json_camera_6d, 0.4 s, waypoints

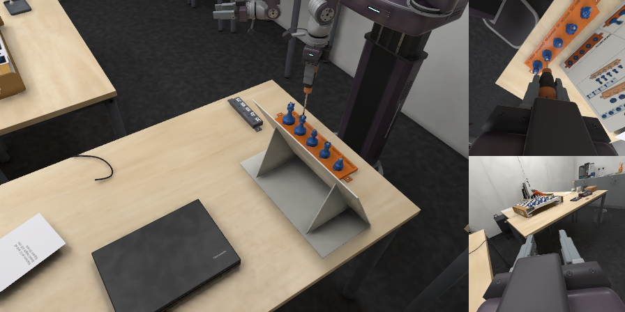R -68 -581 1441, -99 -1 13, 9 -74 67, 50. L 243 -254 1148, 1 67 74, -44 67 -60, 30. Base. Camera 942, 0 -67 -75
{"right": {"position": [-0.068, -0.581, 1.441], "rotation": [-0.087, -0.672, -0.735, 0.092, -0.741, 0.666], "gripper": 0.050}, "left": {"position": [0.243, -0.254, 1.148], "rotation": [0.898, 0.323, -0.297, -0.439, 0.670, -0.599], "gripper": 0.030}, "base": [0.000, 0.000, 0.000]}

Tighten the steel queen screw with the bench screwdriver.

{"right": {"position": [-0.068, -0.581, 1.441], "rotation": [-0.087, -0.672, -0.736, 0.092, -0.741, 0.665], "gripper": 0.050}, "left": {"position": [0.243, -0.248, 1.156], "rotation": [0.709, 0.522, -0.475, -0.706, 0.526, -0.475], "gripper": 0.028}, "base": [0.000, 0.000, 0.000]}
